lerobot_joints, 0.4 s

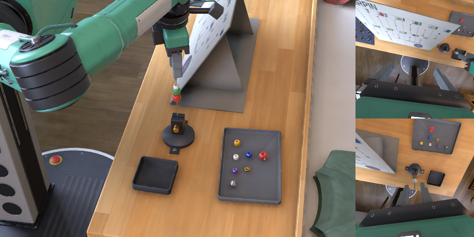R joints 124 43 -110 122 -68 81 54, 457 -163 1073, 1 0 -100, 33 -94 0, 30. L joints 120 31 -81 112 -57 102 -94, 420 80 1219, 0 0 -100, 0 -100 0, 110. Torso joints 605. Camera 652 -1160 1901, -14 70 -70, 99 16 -3
{"right_j1.pos": 124.3, "right_j2.pos": 43.0, "right_j3.pos": -109.8, "right_j4.pos": 122.4, "right_j5.pos": -67.5, "right_j6.pos": 80.8, "right_j7.pos": 53.9, "right_grip.pos": 27, "left_j1.pos": 119.7, "left_j2.pos": 31.0, "left_j3.pos": -81.0, "left_j4.pos": 111.8, "left_j5.pos": -56.9, "left_j6.pos": 101.7, "left_j7.pos": -93.7, "left_grip.pos": 100, "t1.pos": 605.4}

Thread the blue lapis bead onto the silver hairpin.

{"right_j1.pos": 125.1, "right_j2.pos": 42.5, "right_j3.pos": -109.2, "right_j4.pos": 116.3, "right_j5.pos": -65.6, "right_j6.pos": 83.9, "right_j7.pos": 48.6, "right_grip.pos": 27, "left_j1.pos": 119.6, "left_j2.pos": 31.0, "left_j3.pos": -81.0, "left_j4.pos": 111.6, "left_j5.pos": -56.9, "left_j6.pos": 101.8, "left_j7.pos": -93.8, "left_grip.pos": 100, "t1.pos": 605.0}
